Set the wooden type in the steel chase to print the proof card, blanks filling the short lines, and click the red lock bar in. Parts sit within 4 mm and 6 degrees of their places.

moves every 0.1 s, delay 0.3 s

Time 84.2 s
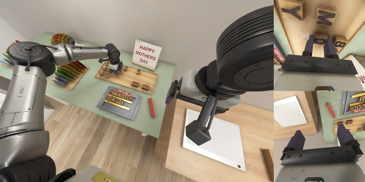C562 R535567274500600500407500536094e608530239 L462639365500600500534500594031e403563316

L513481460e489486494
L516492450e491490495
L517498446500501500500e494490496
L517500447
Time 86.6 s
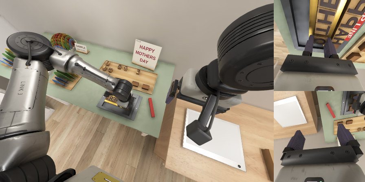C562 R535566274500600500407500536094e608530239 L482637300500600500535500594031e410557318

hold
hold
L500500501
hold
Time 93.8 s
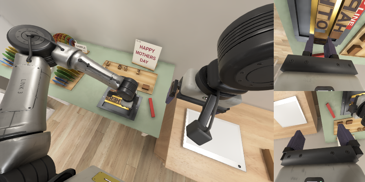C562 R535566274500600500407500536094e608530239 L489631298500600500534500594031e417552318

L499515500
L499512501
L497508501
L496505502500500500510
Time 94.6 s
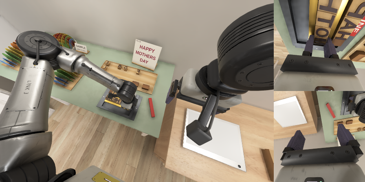C562 R535566274500600500407500536094e608530239 L487638298500600500535500594031e417556319

hold
hold
hold
hold
L500491500
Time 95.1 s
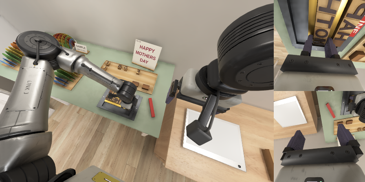C562 R535566274500600500407500536094e608530239 L487638298500600501535500594036e417556319

L500481501
L502475511e495482496
L504477522499499500509
L507484536
L509492545
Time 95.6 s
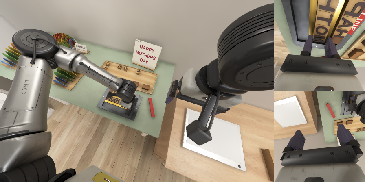C562 R535566274500600500407500536094e608530239 L487632300500600501535499594036e415552318

L510497550
L511499551e511504503
L510500549501499500500e513502503
L509501545
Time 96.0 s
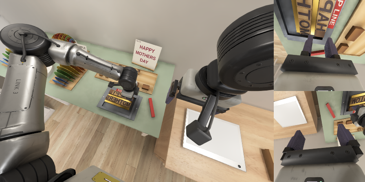C562 R535566274500600500407500536094e608530239 L491627317500600499534501594045e415551318

L507501535
L505500524
L502500512
hold
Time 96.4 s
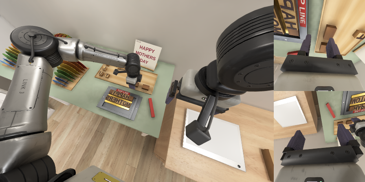C562 R535567274500600500407500536094e608530239 L495627336500600500534500594045e420554319

L500501500
hold
L500502500
L501510500
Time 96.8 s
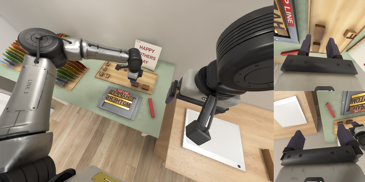C562 R535567274500600500407500536094e608530240 L495627339500600500534500594045e420554320

L501519499
L501524499500501500500
L501523499500501500480e506511502
L500516500e505505501
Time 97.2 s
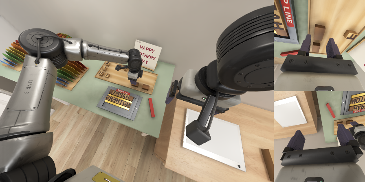C562 R535567274500600500407500536094e608530239 L496630339500600500534500594045e421557320

L500509500
L500503500
hold
hold
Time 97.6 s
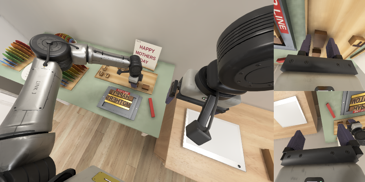C562 R535566274500600500407500536094e608530239 L496638339500600500534500594041e423559320

hold
L500500500500500500493
L500500500500500500504
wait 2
L499489500
L497478498
L488472490
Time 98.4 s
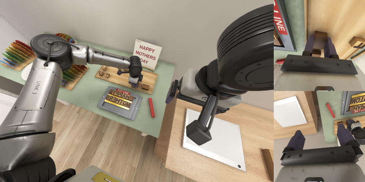C562 R535566274500600500407500536094e608530239 L496638338500600500535500594031e423559321

L477474480
L466483470e463485490
L459493464e459491488
L457499461e457496486
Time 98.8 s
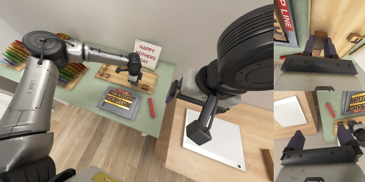C562 R535566274500600500407500536094e608530239 L492630336500600501534499594031e415554319

L456501460e455499483
L456501461e456502481
L456501461e455504478
L457502462e456508476
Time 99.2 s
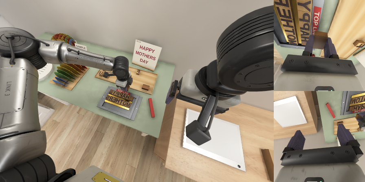C562 R535567274500600500407500536094e608531239 L476627321500600501535499594031e397552313

L460505465499501501500e456520475
L471509474e468521481
L482514484
L493510493
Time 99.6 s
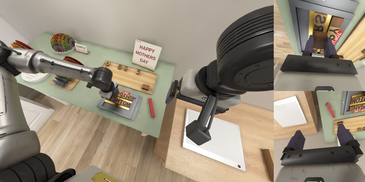C562 R535567274500600500407500536094e608530239 L458628305500600501535499594031e378556303

hold
hold
hold
L500508501
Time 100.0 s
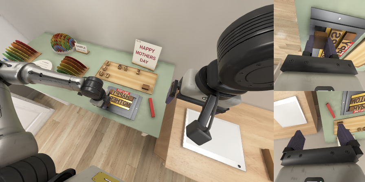C562 R535566274500600500407500536094e608530239 L451631299500600500535500594031e374560300

L499515501
L499516500
L499512500
L497508501
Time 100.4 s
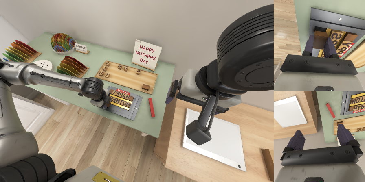C562 R535566274500600500407500536094e608530239 L451634300499600500535500594031e374561301

L496504502500500500510
L497502502500500499505
L498501501
hold
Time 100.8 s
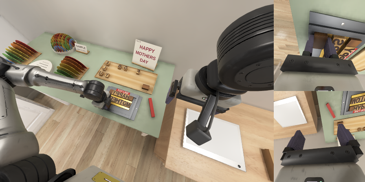C562 R535566274500600500407500536094e608530239 L450638300500600500535500594031e374563301

hold
hold
hold
hold
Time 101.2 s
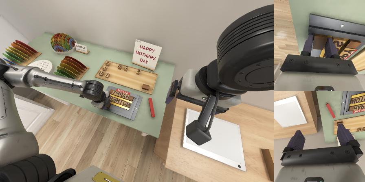C562 R535566274500600500407500536094e608530239 L450638300500600500535500594036e373563300

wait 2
L500490500
L500480502
L499474514
L498476527500499501509
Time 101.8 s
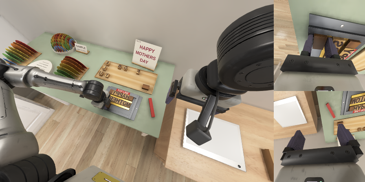C562 R535566274500600500407500536094e608530239 L450637300500600500535500594036e373563300

L497483542
L496493550
L496498554
L496500555501499500500
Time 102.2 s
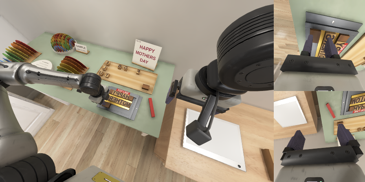C562 R535566274500600500407500536094e608530239 L449628307500600500535500594036e371559298

L496500556
L496501555500499500500e516497512
L496501553500499500500e518497513
L497500549e519498513
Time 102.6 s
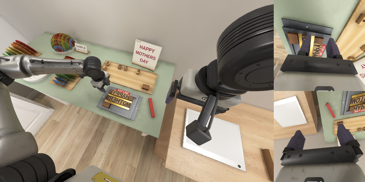C562 R535566274500600500407500536094e608530239 L447627333500600500533500594045e375559301

L497500539
L498500527
L499501514
hold
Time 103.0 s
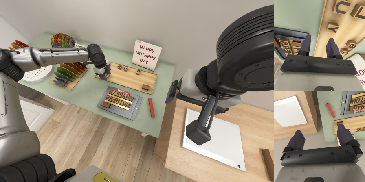C562 R535566274500600500407500536094e608530239 L446627351500600500533500595045e383558306

hold
hold
L500510500
L500520500500499500500
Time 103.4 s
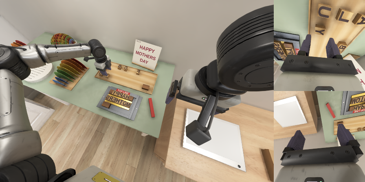C562 R535566274500600500407500536094e608530240 L446627357500600500533500595045e384559308

L500526499
L500524499501500500480
L499517500501500500500
L500508500
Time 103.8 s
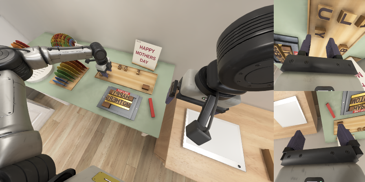C562 R535566274500600500407500536094e608530240 L446634357500600500532500595045e385562308

L500503500
hold
hold
hold
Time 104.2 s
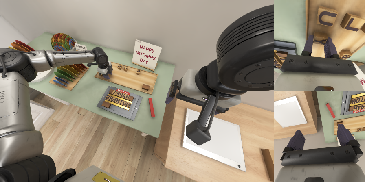C562 R535566274500600500407500536094e608530239 L446639356500600501532499595032e386564309

L500500500500500500493
L500500500500500500504
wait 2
L500491500
L500481498e498489498
L503473489
L506473478
L510482464
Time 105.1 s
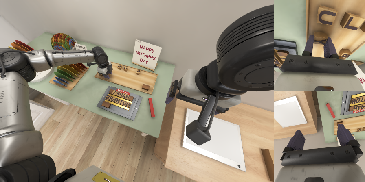C562 R535566274500600500407500536094e608530239 L446635356500600501532499595031e385562308

L513492453499501500500
L514498448
L514499448e493498495
L514500449e498497498
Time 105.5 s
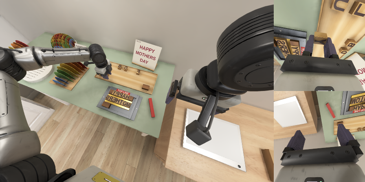C562 R535566274500600500407500536094e608530239 L450627340500600501533499595031e380558305

L514500449500501500500e501497500
L514501448e503498502
L514502448499501500500e507498505
L514503451499501500500
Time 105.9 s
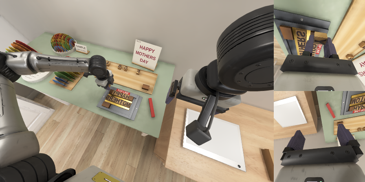C562 R535567274500600500407500536094e608530239 L455627321500600501533499594031e379557304

L513506455
L509510468
L505512481
L502509492499501500500
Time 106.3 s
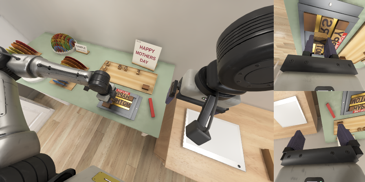C562 R535567274500600500407500536094e608530239 L461628300500600501534499594031e383557307

hold
hold
hold
L500507500
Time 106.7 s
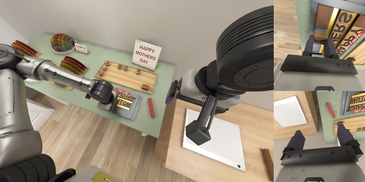C562 R535567274500600500407500536094e608530239 L462632295500600500535500594031e386559308

L500514500
L500516500
L499513501501500499500
L496508501
L496505502500500500510
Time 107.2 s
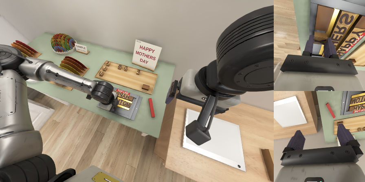C562 R535567274500600500407500536094e608530240 L462635295500600500535500594031e386562309

L497501502500500500505
L499500501500500500500
L499500501
hold
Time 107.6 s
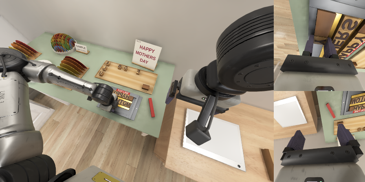C562 R535567274500600500407500536094e608530240 L461638296500600500535499594031e385563308

hold
hold
hold
hold
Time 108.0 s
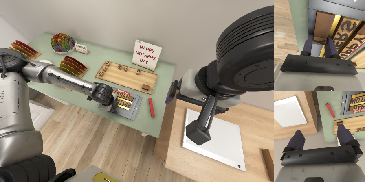C562 R535567274500600500407500536094e608530239 L460638296500600501535499594036e385563308

L500490500
L500480502e498485497
L497475514e492483493
L494477528500500500509
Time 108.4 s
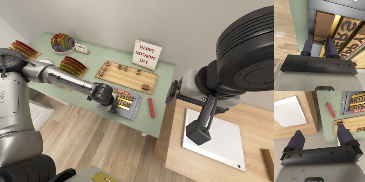C562 R535567274500600500407500536094e608530240 L461637296500600500535499594036e385563308

L491484541
L490492550
L489498554
L489500554
